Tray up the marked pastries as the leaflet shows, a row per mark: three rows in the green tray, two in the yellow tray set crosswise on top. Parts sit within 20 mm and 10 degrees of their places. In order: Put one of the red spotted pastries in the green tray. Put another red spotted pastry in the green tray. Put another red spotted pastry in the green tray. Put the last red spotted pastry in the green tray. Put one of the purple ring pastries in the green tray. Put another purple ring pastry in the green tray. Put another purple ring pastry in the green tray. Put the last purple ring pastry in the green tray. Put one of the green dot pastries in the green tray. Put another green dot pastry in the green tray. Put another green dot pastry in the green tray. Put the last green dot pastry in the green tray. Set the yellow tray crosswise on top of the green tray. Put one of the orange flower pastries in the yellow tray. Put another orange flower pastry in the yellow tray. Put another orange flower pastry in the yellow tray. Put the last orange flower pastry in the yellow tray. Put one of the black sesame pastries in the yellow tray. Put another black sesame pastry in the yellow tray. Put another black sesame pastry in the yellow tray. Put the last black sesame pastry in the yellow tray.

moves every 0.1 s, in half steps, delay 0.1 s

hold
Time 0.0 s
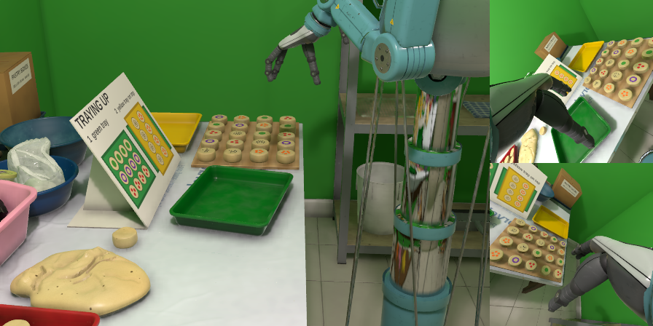C522 R563582682500600500410500544096t515488623i521606624m504606625e656544663 L533590603500600500590500455096t515512623i521394624m504394625e577560525

Le487500495
Le468500489
Le458498488
hold
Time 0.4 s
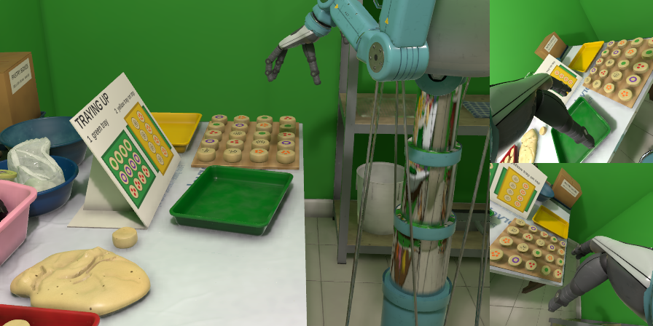C522 R563582682500600500410500544096t515488623i521606624m504606625e656544663 L532590603500600500590500456096t515512623i521394624m504394625e571560523

hold
hold
B500500502
B498497510
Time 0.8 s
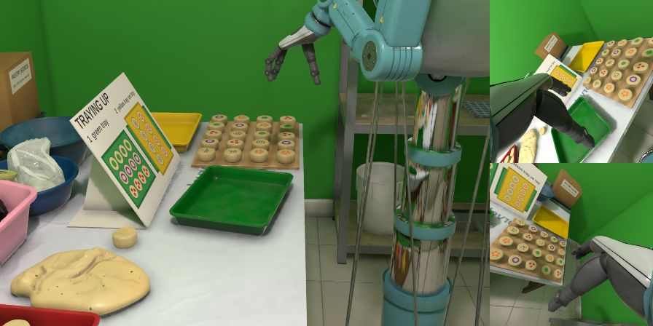C522 R563582682500600500410500544096t515488623i521606624m504606625e656544663 L532590603500600500590500456096t515512623i521394624m504394625e570560523

B494494524
B491490538
B489487550
B487484560
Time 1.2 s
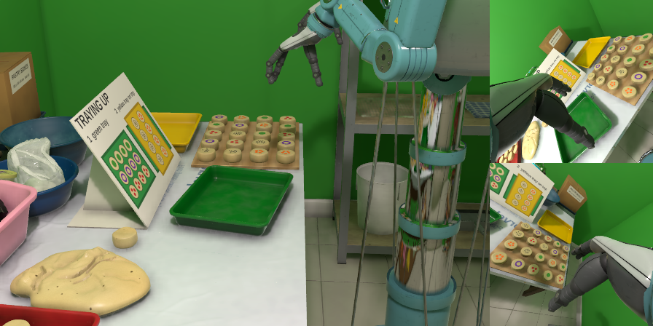C522 R555582678500600500406500534096t515488623i521606624m504606625e650544669 L534590596500600500594500466096t515512623i521394624m504394625e580560521

B486482566
B485482569
B485482569
B486483565
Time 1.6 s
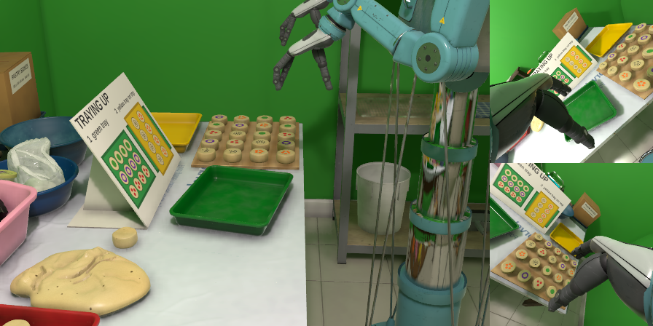C522 R541582667500600500401500511096t515488623i521606624m504606625e636544680 L539590583500600500599500489096t515512623i521394624m504394625e600560520

B488485558
B490488548
B492491536
B495494522
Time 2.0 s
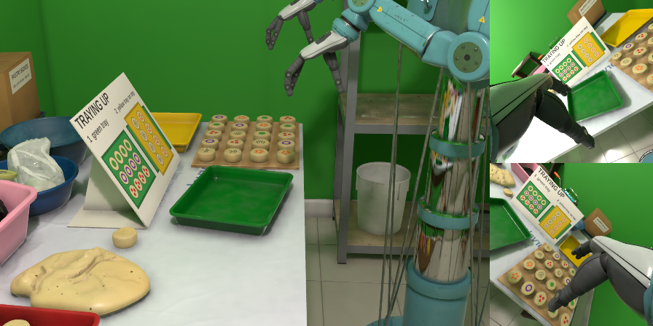C522 R534582660500600500400500498096t515488623i521606624m504606625e625544686 L543590576500600500600500502096t515512623i521394624m504394625e614560522

hold
hold
hold
hold
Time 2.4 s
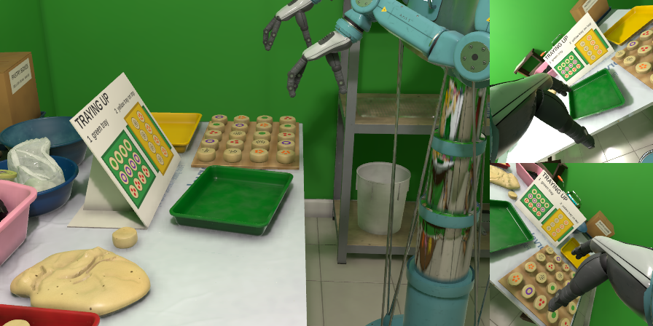C522 R533582659500600500400500497096t515488623i521606624m504606625e624544686 L543590576500600500600500503096t515512623i521394624m504394625e615560522

hold
hold
hold
hold
R476490502500494500500t500503501i500497501m500497500 L508506477e495500465
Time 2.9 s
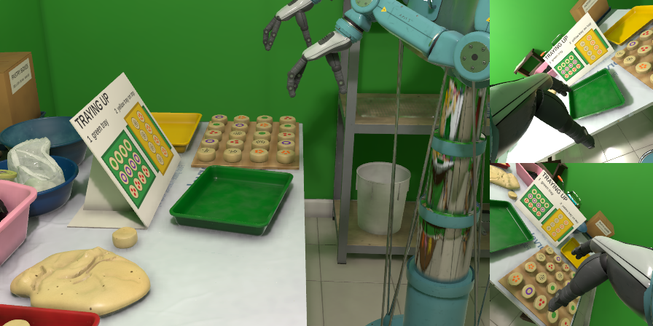C522 R533582659500600500400500497096t515488623i521606624m504606625e624544686 L544590576500600500600500503096t515512623i521394624m504394625e615560522

R449482506500486500500t500508501i500492501m500491500 L517512451e503500436
R423472509500476500500t500512501i500489501m500488500 L523520426e525498420
R406464510500468500500t500512500i500488500m500488500 L529524410e550496422
R399460512500464500500t500504500i500499500m500499500 L533526404e561490420
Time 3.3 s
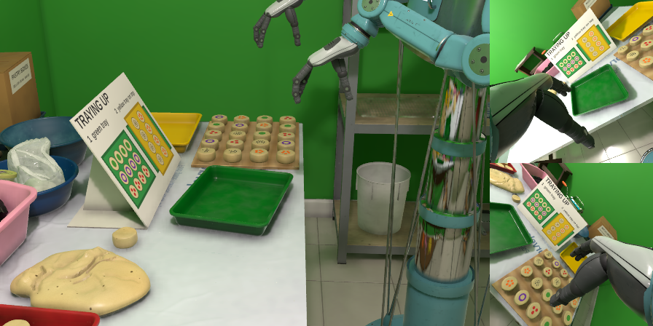C522 R521578660500600500401500484082t515498625i521595626m504596625e609540689 L548593564500600500600500503096t515512623i521394624m504394625e620559507

R399462512499464502500t500518501i500489501m500494500 L534526402
R409464511499468502500t500503500i500496500m500496500 L533526399
R423470508499476502500t501514500i500492500m500495500 L533526399
R447480505499484502500t500495499i500504499 L534526402
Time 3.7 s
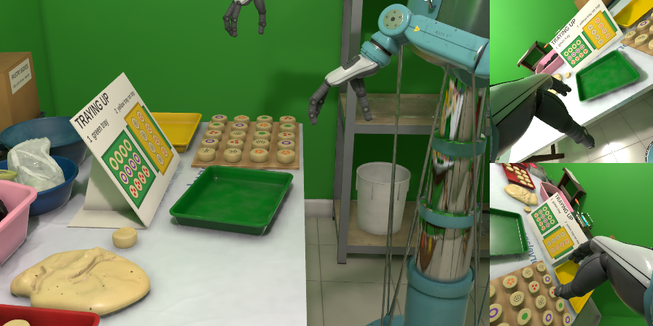C522 R501570663500600500408500460064t515509625i521587626m504590625e589533687 L555599543500600500600500503096t515512623i521394624m504394625e632554488

R469488504500490500500i500503499 L533524405
R486494504 L529522415e531450428
R496498501 L525518428e523454440
L518514449e516466461
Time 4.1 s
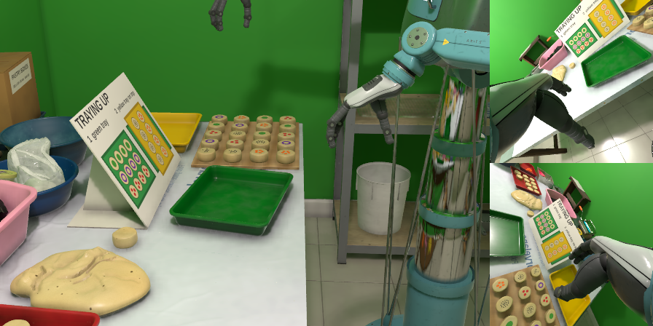C522 R494567663500600500411500454068t515506624i521589625m504589625e584531685 L562604522500600500600500503096t515512623i521394624m504394625e640543473

L510508470
L505504487
hold
hold
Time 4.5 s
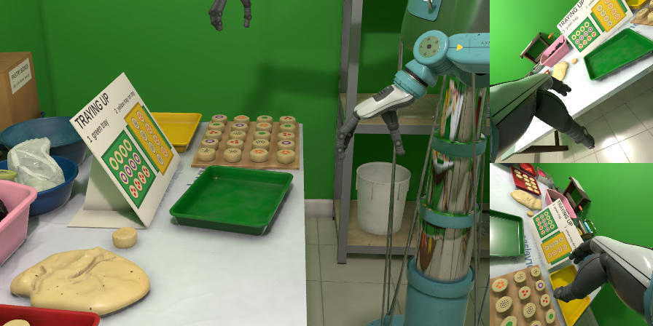C522 R494567663500600500411500454069t515505624i521589625m504589625e584532685 L563605518500600500600500503096t515512623i521394624m504394625e641540470

hold
R500504500 L500504500
R500512500e501514498 L500512500e508516507
R500520500e500524500 L500520500e511528510
R500528500e501530503 L502528501e511536510
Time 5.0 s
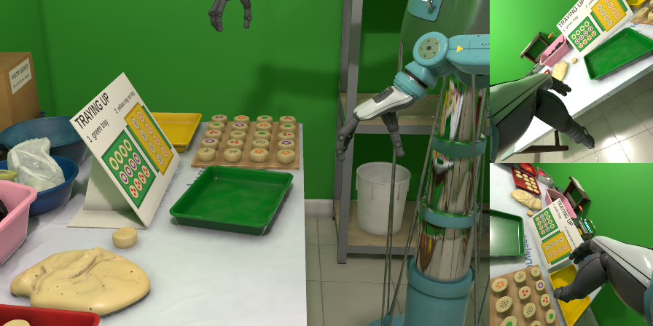C522 R494569663500600500411500454069t515505624i521589625m504589625e584534685 L563607517500600500600500503096t515512623i521394624m504394625e642544472

R500532500e501532503 L500532500e509540510
R500540500e501540503 L500540500e509544511
R500548500e502544501 L500548500e509548511
R500556500e502546501 L500556500e508550513
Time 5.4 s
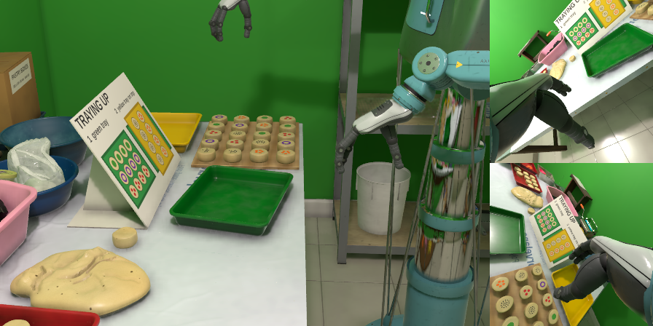C522 R494579663500600500411500454069t515505624i521589625m504589625e584542685 L563617518500600500600500503096t515512623i521394624m504394625e644553474

R500552500e502544501 L500552500e506548513
R499544502e499542502 L500542500e506544508
R499540502e499542502 L500540500e504544506
R500540500e499542502 L500542500e504544506
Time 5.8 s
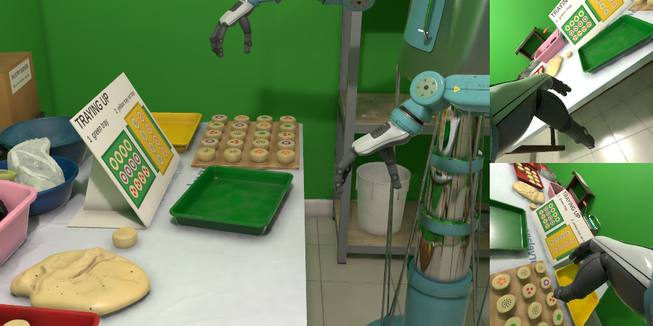C522 R494588663500600500411500454069t515505624i521589625m504589625e584552686 L563626517500600500600500503096t515512623i521394624m504394625e646563476

R500540500e499542504 L500540500e504542506
R500540500e499542504 L500540500e504542506
R500544500e499542502 L500542500e504544506
R500542500e499542502 L500542500e502544505
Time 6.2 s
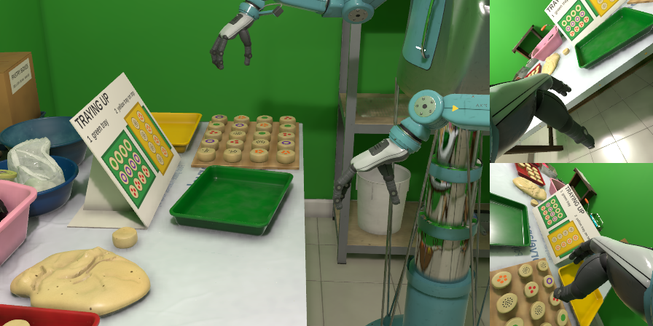C522 R494597663500600500411500454069t515505624i521589625m504589625e584561686 L563635518500600500600500503096t515512623i521394624m504394625e647572477

R500540500e499542504 L500540500e502542505
R500542500e499542504 L500542500e502542505
R501544498e499542502 L500542500e502542505
R501542498e499542502 L500540500e502542505
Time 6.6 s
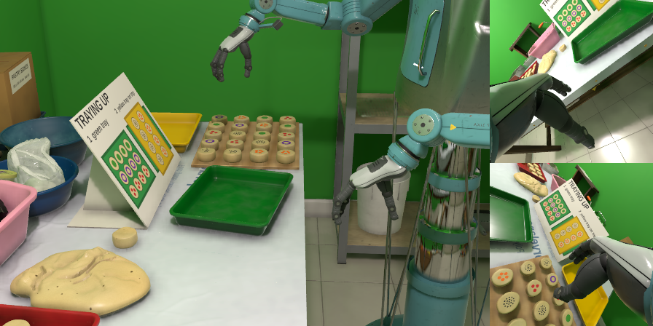C522 R494606663500600500411500454069t515505624i521589625m504589625e584570687 L563644518500600500600500503096t515512623i521394624m504394625e647581478

R500538500e499542504 L500538500e502542505
R500542500e499542504 L502542501e504542506
R500542500e499542504 L502542501e502542505
R500544500e499542504 L500544500e502542507
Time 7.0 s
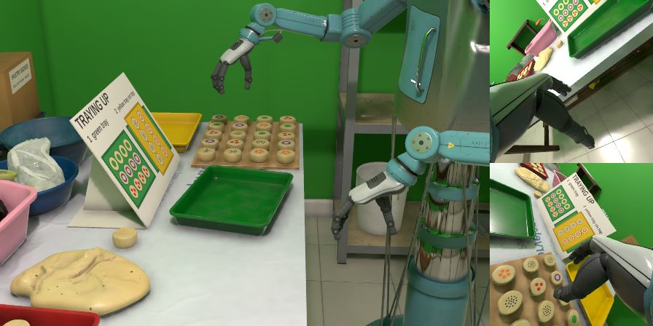C522 R494616663500600500411500454069t515505624i521589625m504589625e584579688 L564654518500600500600500503096t515512623i521394624m504394625e648590479

R500542500e499542504 L498542499e502542507
R499542502e499542504 L500542500e502542507
R499542502e499542504 L500542500e502542507
R500542500e498542506 L500542500e502542507
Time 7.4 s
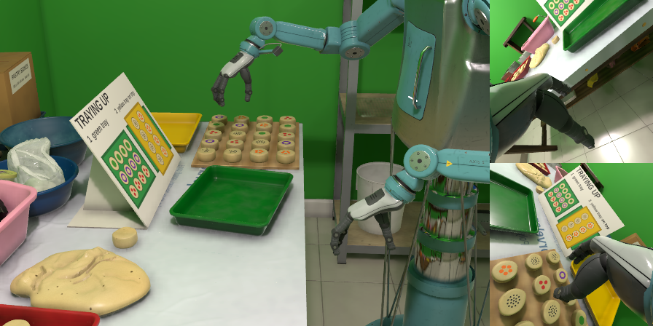C522 R494624663500600500411500454069t515505624i521589625m504589625e584588689 L564662518500600500600500503096t515512623i521394624m504394625e649599480

R500540500e498542506 L500540500e502542505
R500542500e498544506 L500542500e504542508
R500542500e498542506 L500542500e504542508
R500544500e498542506 L500544500e503542510
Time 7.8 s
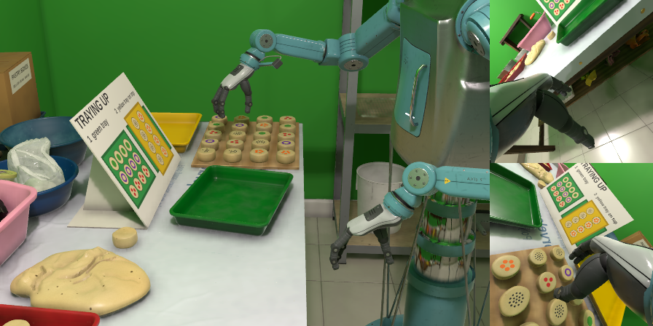C522 R494633663500600500411500454069t515505624i521589625m504589625e584598690 L563671518500600500600500503096t515512623i521394624m504394625e649608482

R500542500e498542506 L500542500e503540510
R500540500e498542506 L500540500e503540510
R500540500e497540508 L500540500e505540510
R500536500e497538509 L500536500e505538510
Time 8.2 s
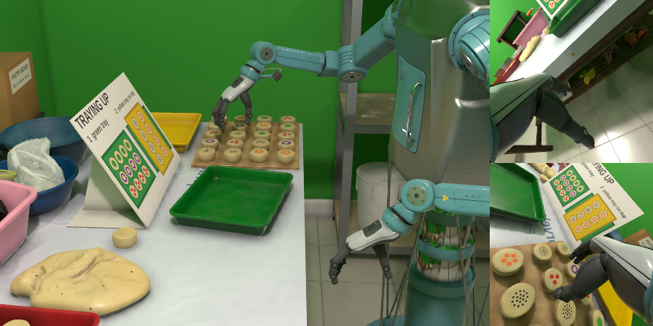C522 R494642663500600500411500454069t515505624i521589625m504589625e583607691 L563680518500600500600500503096t515512623i521394624m504394625e650616484

R500528500e497534509 L500528500e506534508
R500518500e497524508 L500520500e506526508
R501510498e501512504 L500512500e505516510
Le505506510
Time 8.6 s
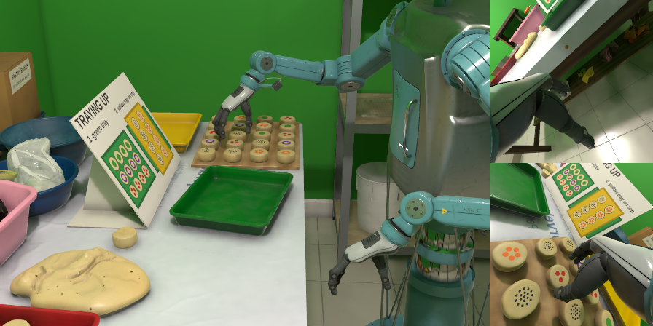C522 R494647663500600500411500454069t515505624i521589625m504589625e583612693 L563685518500600500600500503096t515512623i521394624m504394625e652622486

hold
hold
hold
Re501512490
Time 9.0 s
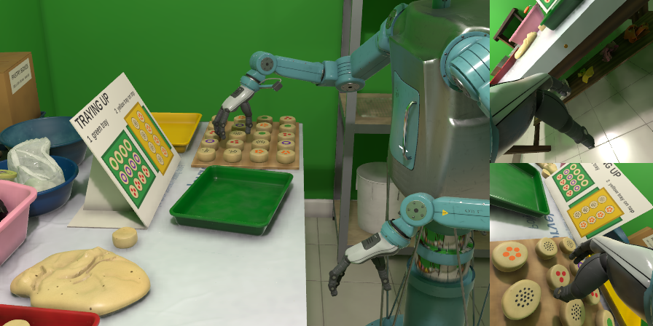C522 R494647663500600500411500454069t515505624i521589625m504589625e583612693 L563685518500600500600500503096t515512623i521394624m504394625e652622486

Re501528473
Re498540461
Re495542454
Re494538451
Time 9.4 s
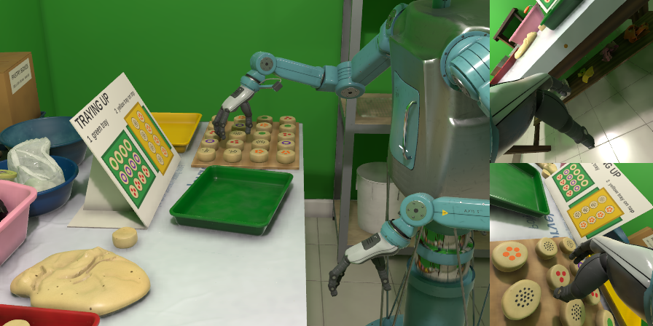C522 R494648663500600500411500454069t515505624i521589625m504589625e582619686 L563685518500600500600500503096t515512623i521394624m504394625e652622486

hold
hold
hold
hold
